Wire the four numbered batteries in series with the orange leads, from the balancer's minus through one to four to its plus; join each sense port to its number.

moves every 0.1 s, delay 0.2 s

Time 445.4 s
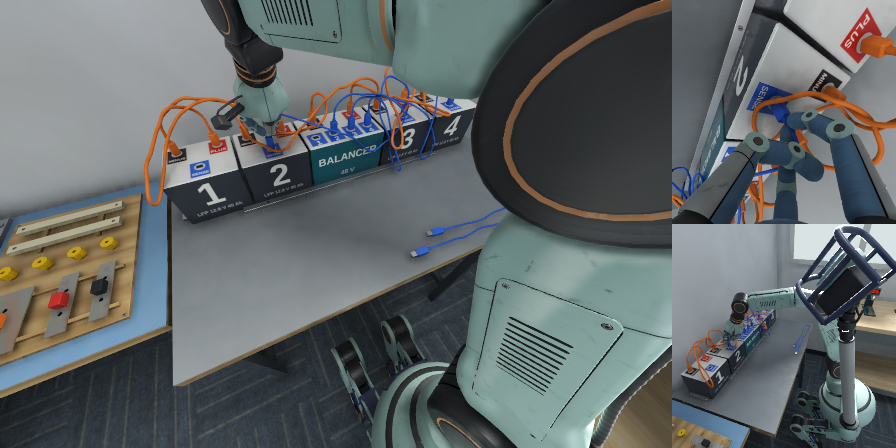C553 R462569363483591538462458583020t500528602i511507645m492509648e533511276

R498487500i497498500m501491498
R499490500i499499500m503495498
hold
hold
hold
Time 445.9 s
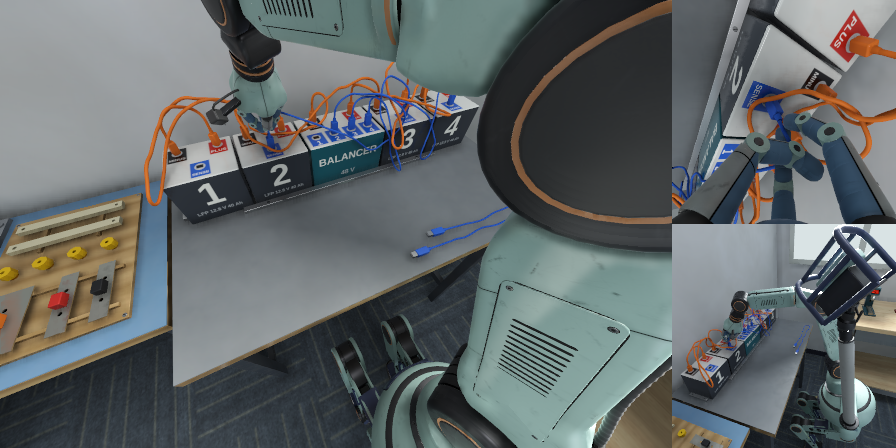C553 R461566363481590539463456582016t500528602i506504647m488505649e534511275

hold
Ri510506500m493507498
Ri512507500
hold
hold
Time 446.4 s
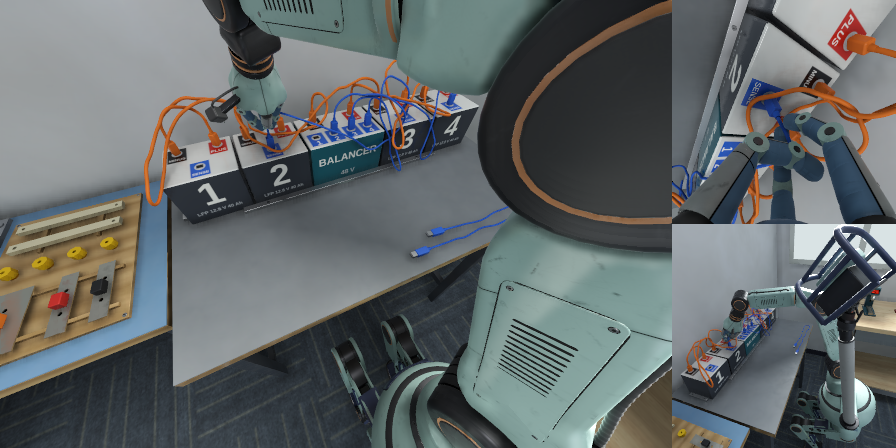C553 R461565363481590540463456582018t500528602i508505647m488504649e534511275

Ri502501500
hold
Rm500502500
hold
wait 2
R504497487
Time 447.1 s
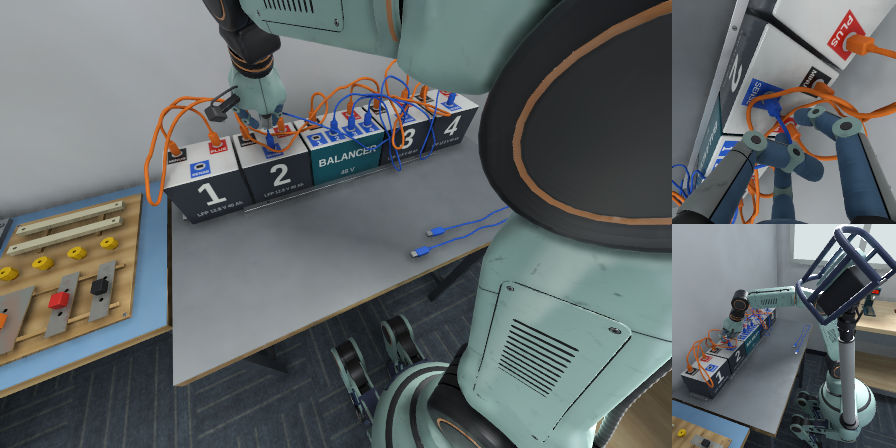C553 R461565363481590540463456582030t500528602i518510647m482508647e534511275

R509495474
R521498470499502501500
R532505475496505502500
R538508483490511504500
R538508490486517506500
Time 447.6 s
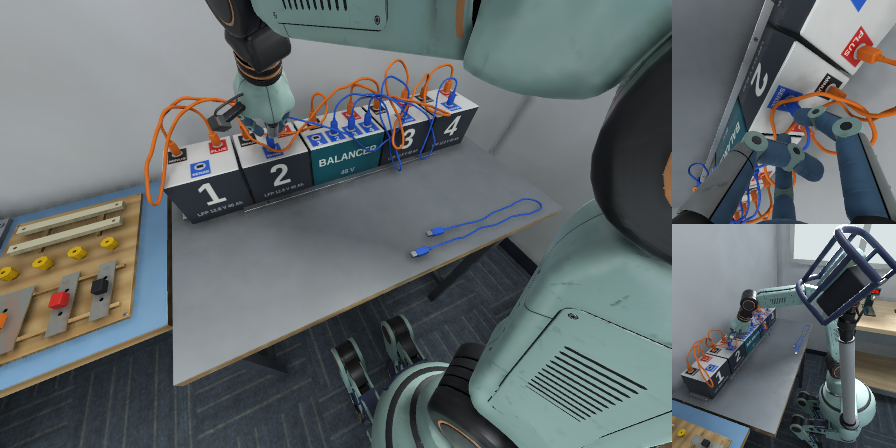C553 R468564353481590539466456583030t500528602i518510647m482510647e540508268

R538509494484520506500
R538509495484519506500
R539509495483520506500
R539509496483520507500
R539509496484520507500
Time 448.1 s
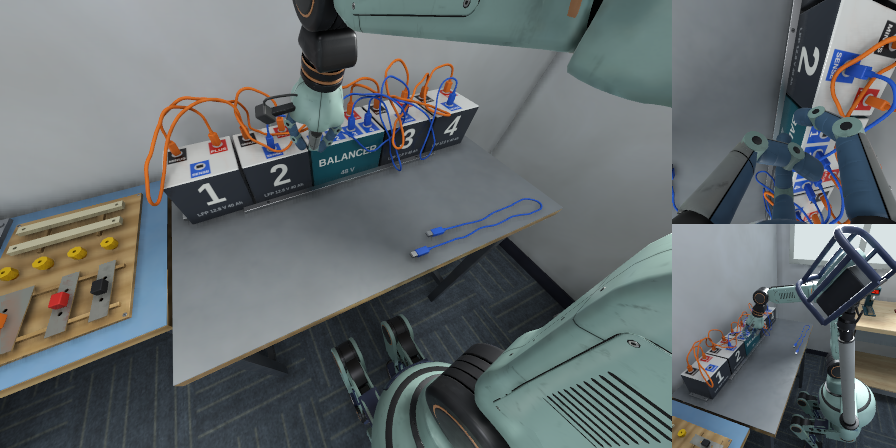C553 R489569348480596521499478598030t500528602i518510647m482510647e546505260

R539508496485519506500
R539509496484519506500
R540510496484520506500
R539510497484520506500
R539510496484519506500
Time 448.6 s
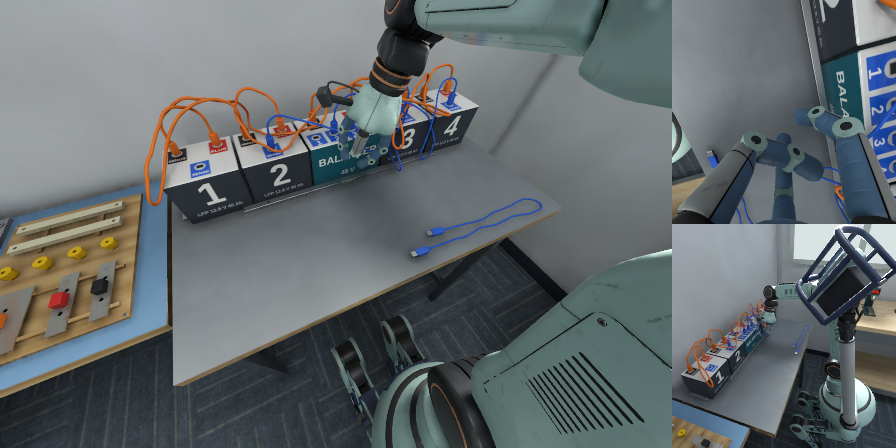C553 R510574345471596500536511593030t500528602i518510647m482510647e544505259

R539511496484519506500
R540511495484520506500
R539511495484519506500
R539511495484519507500
R538512495484519507500
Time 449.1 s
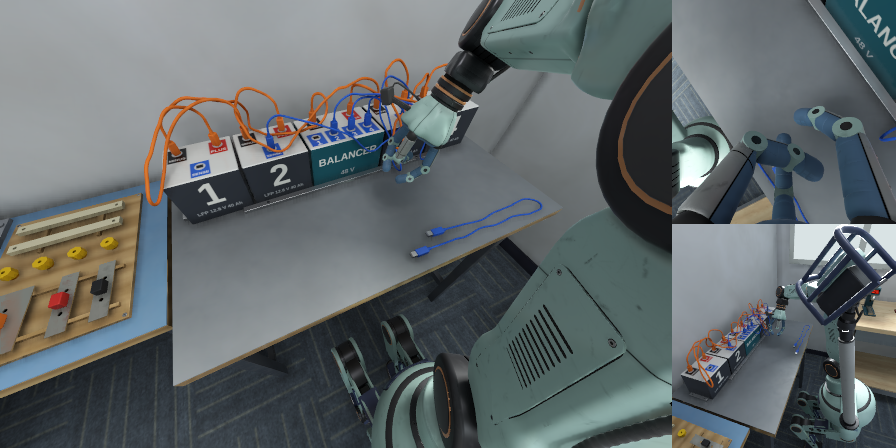C553 R532579342456589486563542566031t500528602i518510647m482510647e543507266

R538512493485518506500
R541514491487516505500
R542515490490511503500
R544518486495506501500
R543520483
